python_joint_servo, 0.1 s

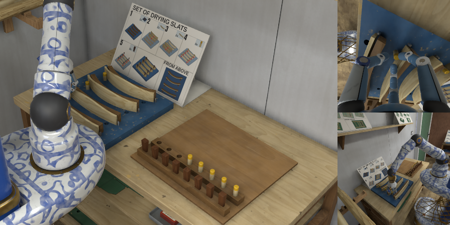R joints -42 48 14 94 -20 38 75, 385 401 83, 6 2 -100, 99 -14 5, 26, tips 0 -21 147, 18 10 147, -18 10 147. Torso joints 560. Base. Camera -571 -1032 1240, 59 54 -60, 69 -73 2
arm.servo_j([-0.730, 0.838, 0.247, 1.636, -0.357, 0.664, 1.315])
arm.gripper.move(0.026)
arm.move_thumb(0.000, -0.021, 0.147)
arm.move_index(0.018, 0.010, 0.147)
arm.move_middle(-0.018, 0.010, 0.147)
torso.move(0.560)
base.move(0.000, 0.000, 0.000)

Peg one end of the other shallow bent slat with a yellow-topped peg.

arm.servo_j([-0.704, 0.765, 0.266, 1.665, -0.337, 0.708, 1.290])
arm.gripper.move(0.032)
arm.move_thumb(0.000, -0.024, 0.147)
arm.move_index(0.021, 0.012, 0.147)
arm.move_middle(-0.021, 0.012, 0.147)
